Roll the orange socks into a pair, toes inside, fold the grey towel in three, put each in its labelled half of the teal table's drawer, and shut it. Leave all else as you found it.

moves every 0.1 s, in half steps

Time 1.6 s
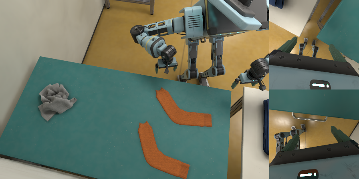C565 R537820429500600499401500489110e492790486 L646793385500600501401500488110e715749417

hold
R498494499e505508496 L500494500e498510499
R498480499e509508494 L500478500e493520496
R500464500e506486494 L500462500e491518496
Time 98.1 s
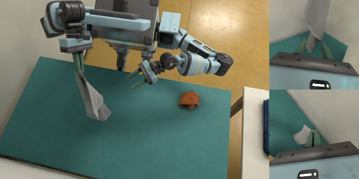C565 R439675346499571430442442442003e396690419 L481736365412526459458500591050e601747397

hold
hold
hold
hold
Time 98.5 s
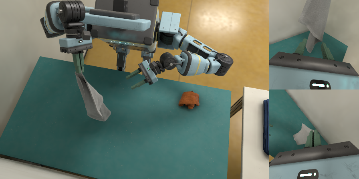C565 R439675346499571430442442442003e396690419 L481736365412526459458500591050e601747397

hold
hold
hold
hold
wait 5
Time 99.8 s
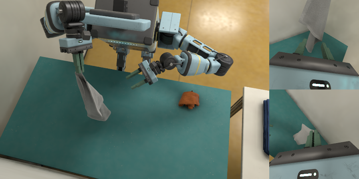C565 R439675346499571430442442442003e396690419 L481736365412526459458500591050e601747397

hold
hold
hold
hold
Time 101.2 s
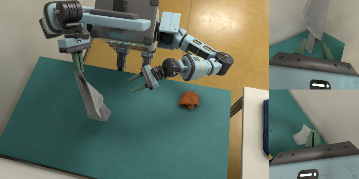C565 R439675346504571430446442438003e394691419 L482736359408526471469500595050e602747397

R500500500500484500500 L507494454500528500500
R500500500500482500500 L507494454500530500500
R500500500500482500500 L507496454498530500500
R500500500500482500500 L507494456498530500500
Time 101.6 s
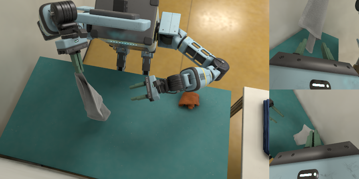C565 R439675346513571431454442432003e391692418 L483735349404526491490500600050e596753391

R500498500500484500500e489502504 L508494460500526500500
R500500500500486500500 L507496466500522500500
R500498500500488500500 L505498474500518500500
R500500500500492500500 L504498481500512500500e478496482
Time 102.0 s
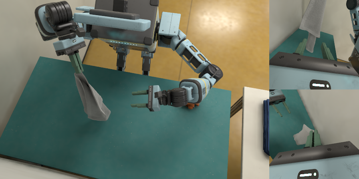C565 R439675346520571433461443428003e390693418 L485734342404526508508500600050e588756384

R500500500500496500500 L502498489500506500500
hold
hold
L500500500
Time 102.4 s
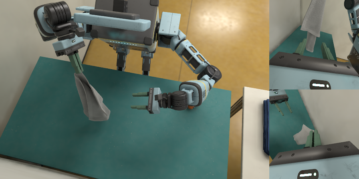C565 R439675346521571433463443427003e389693418 L485734341404526511511500599050e586755383

hold
hold
hold
hold
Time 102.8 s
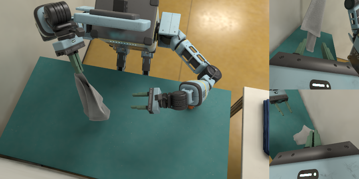C565 R439675346521571433463443427003e389693418 L485734341404526510511500599050e586755383

hold
hold
hold
hold
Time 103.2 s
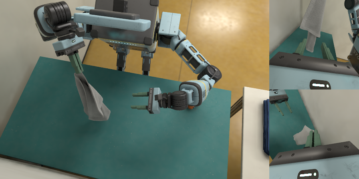C565 R439675346521571433462443427003e389693418 L485734341404526510511500599050e586755383

hold
hold
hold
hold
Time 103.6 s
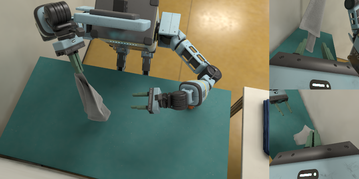C565 R439675346521571433462443427003e389693418 L485734341404526510511500599050e586755383

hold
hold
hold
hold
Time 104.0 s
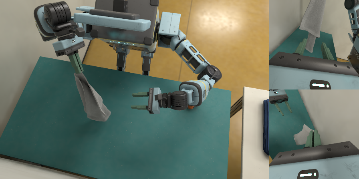C565 R439675346521571433462443427003e389693418 L485734341404526510511500599050e586755383

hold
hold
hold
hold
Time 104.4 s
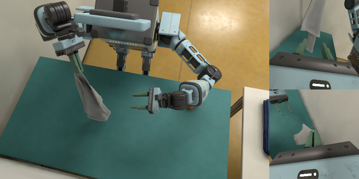C565 R439675346521571433462443427003e389693418 L485734341404526510511500599050e586755383

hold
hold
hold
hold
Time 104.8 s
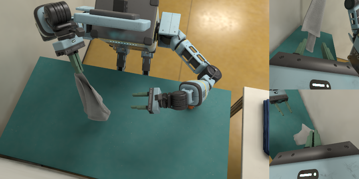C565 R439675346521571433462443427003e389693418 L485734341404526510511500599050e586755383

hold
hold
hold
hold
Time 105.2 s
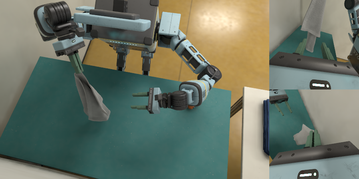C565 R439675346521571433462443427003e389693418 L485734341404526510511500599050e586755383

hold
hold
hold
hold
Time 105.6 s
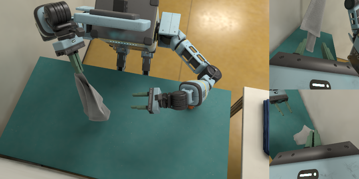C565 R439675346521571433462443427003e389693418 L485734341404526510511500599050e586755383

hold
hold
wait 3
R500500500500498500500 L500500498500502500504
L497500496
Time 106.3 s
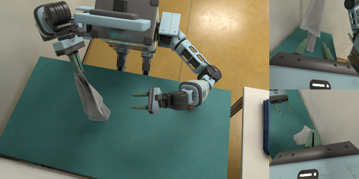C565 R439675346521571433463443427003e389693418 L485734341404526511511500599054e586755383

R500500500500496500500 L495500495498502500500
R500500500500494500500 L492500493498504500500
R500500500500492500500 L490500490500506500500
R500500500500490500500 L487500488500508500500
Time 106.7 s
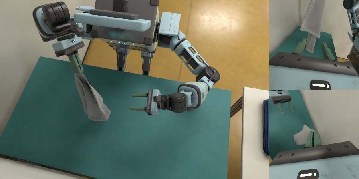C565 R439675346523571434465443426003e389694418 L484734339404526513514500599054e583755381

R500500500500490500500 L487500484500508500500
R500498500500488500500 L486500482500508500500
R500498500500486500500 L484500481500510500500
R500500500500486500500 L482500481500510500500
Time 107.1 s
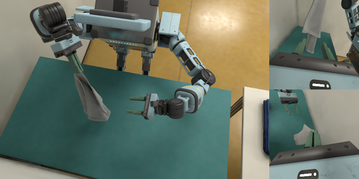C565 R439675346529571436471443423003e388695417 L481734336405526519520500598054e576755377

R498500500500486500500 L480500482500512500500
R498500500500486500500 L481500479500512500500
R500500502498486500500 L481500479500510500500
R500500502498486500500 L481500479500510498500
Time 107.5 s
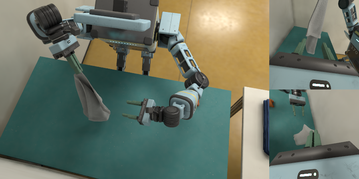C565 R439675346536571439480442421003e388696416 L477734331407525528529500596054e567754372

R500498502500486500500 L482500481500510498500
R500500500500486500500 L484500483500510500500
R502500500500488500500 L486500482500510500500
R502500500500490500500 L486500484500508500500
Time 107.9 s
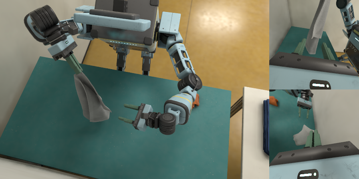C565 R439675346541571443488442419003e388697416 L473734327410526535537500593054e557750369

R500500500500492500500 L487502488500506500500
R498500500500492500500 L492500489500506500500
R500498500500494500500 L494500493
R500500500500496500500 L495500495500502500500
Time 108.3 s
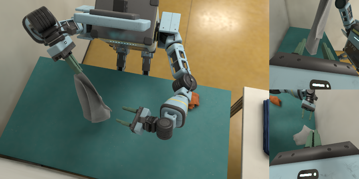C565 R439675346545571445492442419003e388697415 L471734325412526539540500591054e551748368

hold
hold
hold
hold
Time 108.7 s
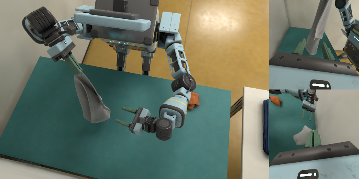C565 R439675346545571446492442419003e388697415 L471734325412526540541500591054e550748368

hold
hold
hold
hold
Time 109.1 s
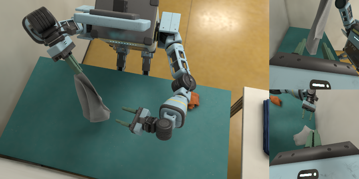C565 R439675346545571446492442419003e388697415 L471734325412526539541500591054e550748368

hold
hold
hold
hold
hold
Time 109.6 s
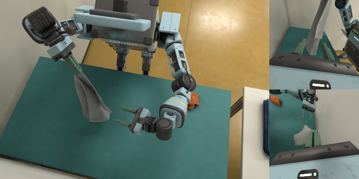C565 R439675346545571446492442419003e388697415 L471734325412526539541500591054e550748368

L477506509
L457512519500500500497e496508499
L448516523
L450514523500500500496
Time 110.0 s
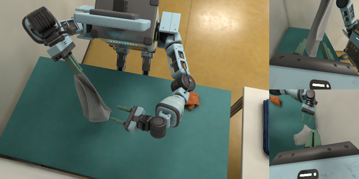C565 R439675346545571446492442419003e388697415 L465736327412526540541500591051e549749368

L450516523
L454512522
L470508514
hold
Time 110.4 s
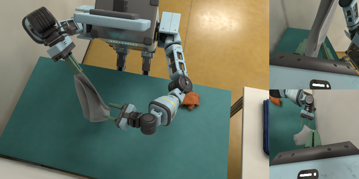C565 R439675346545571446492442419003e388697415 L455738332412526540541500591050e546752367

L500500500
L500500500500500500483
L500500500
hold
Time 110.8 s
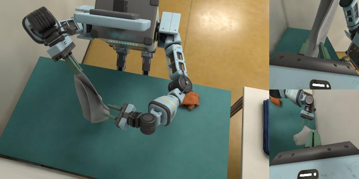C565 R439675346545571446492442419003e388697415 L454739332412526540541500591033e546752367

hold
L500500500500500500484
hold
hold
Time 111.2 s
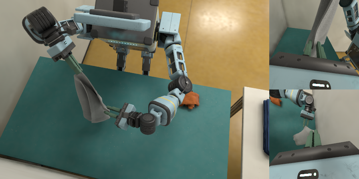C565 R439675346545571446492442419003e388697415 L454739332412526540541500591017e546752367

hold
L500500500500500500483
hold
hold
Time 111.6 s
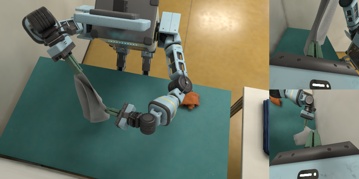C565 R439675346545571446492442419003e388697415 L454739332412526540541500591003e546752367

hold
hold
hold
hold
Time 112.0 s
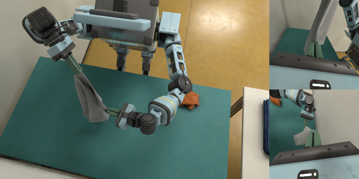C565 R439675346545571446492442419003e388697415 L454739332412526539541500591003e546752367

hold
hold
hold
hold
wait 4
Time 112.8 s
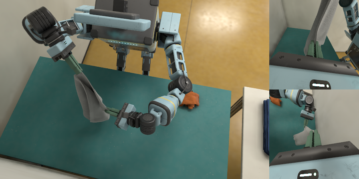C565 R439675346545571446492442419003e388697415 L454739332412526539541500591003e546752367

hold
hold
hold
R487510488504520491500 L512480487479484498500
R475522477506542482500 L524460477458466497500e571468509
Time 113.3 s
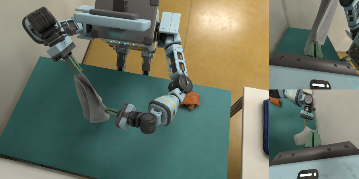C565 R438676345544570444486444419003e387698415 L455738331411528535537505593003e548752367

R469526472508552478500 L531448471448458495500
R470526474508552478500e468516505 L531452473450458494500
R468526472507554476500 L531450471451460490500
R465526471505554474500 L530450469452460484500
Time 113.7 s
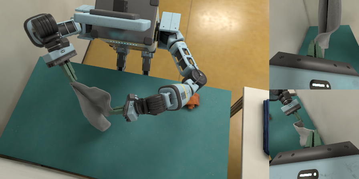C565 R432681340533567434453451427003e380702415 L461728325407538498513535593003e564742371

R467526468505554474500 L528448470455462479500
R467526470503554475500 L530446469456462475500
R467524470501556473500 L532446469458462468500
R467524468498556472500 L530446469464462463500
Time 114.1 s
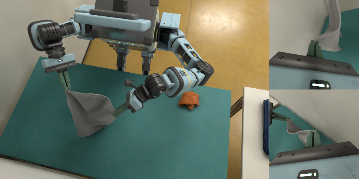C565 R424687333515563424417467456003e377705415 L468716318424547456497566575003e568728375

R469526468498556472500 L526446470469462460500
R471526467498554472500e503504495 L524446468472462457500e459416519
R477524468496552472500e507502494 L519448472476466456500
R480522472495550475500 L515450474483468457500
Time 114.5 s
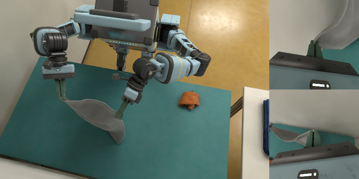C565 R419692326500561420402484488003e377707414 L473705312451553431500579561003e559711379

R486522472493548477500 L508456478489470459500
R490520473494542479500 L500460482493474465500
R496512482496524489500 L498476490495484477500
R499504494497508496500
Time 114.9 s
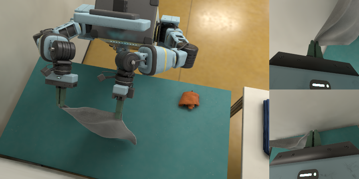C565 R416697320483558420402500520003e381708411 L474696308483557420512582556003e545701382

hold
hold
hold
R498500500
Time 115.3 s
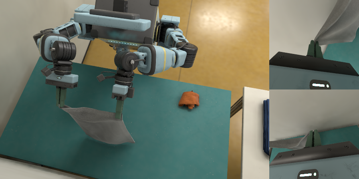C565 R416697321483557420402500521003e381708411 L474696308483557420512582556003e545700382

hold
hold
hold
hold
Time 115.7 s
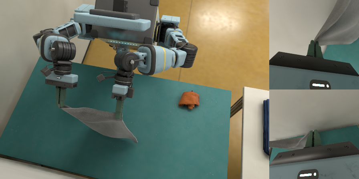C565 R416697321483557420402500521003e380708411 L474696308483557420512582556003e545700382

hold
hold
hold
hold
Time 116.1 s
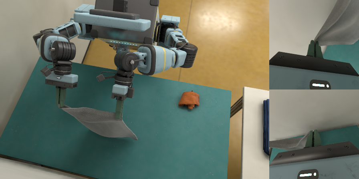C565 R416697321483557420402500521003e380708411 L474696308483557420512582556003e545700382

hold
hold
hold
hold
